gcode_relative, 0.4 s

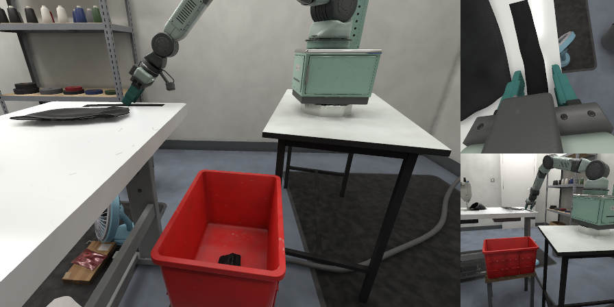R 190 -733 778, 4 -64 -77, -100 -6 0, 48. Camera 1005 -338 944, -91 -5 -40, -6 100 0

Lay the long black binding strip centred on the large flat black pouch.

G91 G1 X0.3 Y-0.2 Z0.0 A-0.2 B0.0 C0.2 S23.7
